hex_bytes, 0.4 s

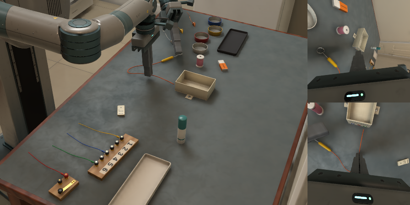R -7 842 1198, 7 100 -3, -41 0 -91, 1. L 100 789 1262, 16 54 -83, 19 -84 -51, 0. Camera 1653, 1 63 77, 100 -1 0

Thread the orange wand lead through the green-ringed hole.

84E81781B800800800FB3800800800800800800FFF
